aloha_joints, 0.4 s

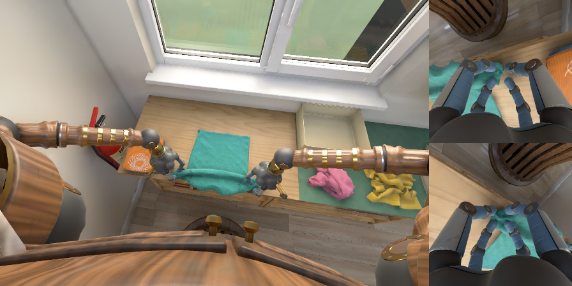R joints 52 70 -138 114 55 -51 -1, 393 -156 872, -11 18 -98, 19 97 15, 34, tips 0 -27 179, 27 0 179, 0 27 179, -27 0 179. L joints 69 71 -138 113 60 -53 -7, 397 274 870, -11 -18 -98, -43 90 -12, 34, tips 0 27 179, 27 0 179, 0 -27 179, -27 0 178. Torso joints 584. Base. Camera 100 11 1810, 46 7 -88, 15 -99 0
[1.210, 1.236, -2.410, 1.974, 1.045, -0.920, -0.130, 0.17, 0.000, 0.027, 0.179, 0.027, 0.000, 0.179, 0.000, -0.027, 0.179, -0.027, 0.000, 0.178, 0.908, 1.216, -2.412, 1.997, 0.966, -0.896, -0.023, 0.17, 0.000, -0.027, 0.179, 0.027, 0.000, 0.179, 0.000, 0.027, 0.179, -0.027, 0.000, 0.179, 0.584, 0.000, 0.000, 0.000]

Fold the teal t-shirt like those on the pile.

[1.216, 1.272, -2.401, 2.027, 1.031, -0.938, -0.124, 0.17, 0.000, 0.027, 0.179, 0.028, 0.000, 0.179, 0.000, -0.027, 0.179, -0.027, 0.000, 0.178, 0.916, 1.252, -2.403, 2.048, 0.958, -0.911, -0.011, 0.17, 0.000, -0.027, 0.179, 0.028, 0.000, 0.179, 0.000, 0.027, 0.179, -0.027, 0.000, 0.179, 0.584, 0.000, 0.000, 0.000]
